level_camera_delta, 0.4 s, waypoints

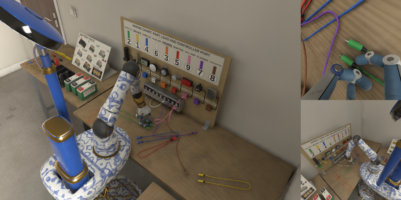R 8 1228 1137, 37 88 -31, -67 48 56, 28, tips 0 28 101, 17 9 132, -16 9 133. Base. Camera 1236, 0 66 75, 100 -1 0

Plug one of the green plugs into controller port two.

R500501500500500500500t500500501i500500500m500500500 B500500500
